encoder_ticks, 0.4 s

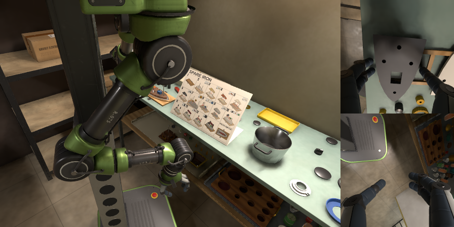R joints -3 -48 130 0 -104 0, 161 -216 2, 31 1 -95, 95 4 31, 49, tips 0 -34 146, 12 32 147, -12 32 147. L joints 94 39 42 39 -68 104, 106 850 19, 1 -2 -100, 88 47 0, 97, tips 0 57 145, 12 -58 146, -12 -56 147. Torso joints 677. Base. Camera -56 -688 775, 27 76 -59, 95 -30 4
2017,1500,3530,2049,863,2054,49,0,-34,146,12,32,147,-12,32,147,3113,2494,2527,2496,1271,3233,97,0,57,145,12,-58,146,-12,-56,147,677,0,0,2048

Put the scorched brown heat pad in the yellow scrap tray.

2018,1500,3530,2049,863,2052,50,0,-34,146,12,33,147,-12,33,147,3112,2478,2591,2484,1233,3266,99,0,59,145,12,-57,146,-12,-57,147,677,0,0,2048
